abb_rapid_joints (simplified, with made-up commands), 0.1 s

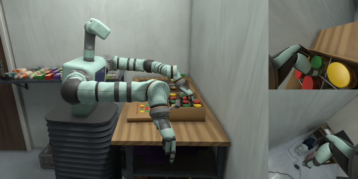R joints 74 91 -64 81 94 -99 113, 531 -585 142, 0 1 -100, 33 -94 -1, 38, tips 12 5 104, 13 73 105, 5 37 62. L joints 90 28 -66 74 79 -77 65, 623 -38 85, 0 0 -100, -91 42 0, 27, tips 11 -12 105, 12 -65 105, 5 -37 53. Torso joints 211. Base. Camera 543 -1170 546, -18 93 -31, 98 17 -4
T_ROB_R: MoveAbsJ [74.2,91.3,-63.7,81.5,94.1,-99.5,112.7], v10, fine, tool0;
T_ROB_R: g_MoveTo 38.0;
T_ROB_R: Set_thumb [12.4,4.5,104.5];
T_ROB_R: Set_index [12.8,73.2,105.4];
T_ROB_R: Set_middle [5.4,36.9,62.1];
T_ROB_L: MoveAbsJ [89.9,27.6,-65.6,74.0,79.3,-77.0,64.9], v10, fine, tool0;
T_ROB_L: g_MoveTo 27.0;
T_ROB_L: Set_thumb [11.3,-11.6,104.7];
T_ROB_L: Set_index [12.0,-64.9,105.3];
T_ROB_L: Set_middle [5.2,-37.5,53.1];
Set_torso [211.1];
Set_base [0.0,0.0,0.0];

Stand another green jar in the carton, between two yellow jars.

T_ROB_R: g_MoveTo 38.5;
T_ROB_R: Set_thumb [12.4,4.9,104.5];
T_ROB_R: Set_index [12.8,72.6,105.4];
T_ROB_R: Set_middle [5.4,37.0,61.7];
T_ROB_L: MoveAbsJ [89.9,27.6,-65.5,73.9,79.6,-76.9,64.2], v10, fine, tool0;
T_ROB_L: g_MoveTo 28.8;
T_ROB_L: Set_thumb [12.3,-9.6,104.7];
T_ROB_L: Set_index [12.0,-66.9,105.3];
T_ROB_L: Set_middle [5.2,-37.6,53.1];
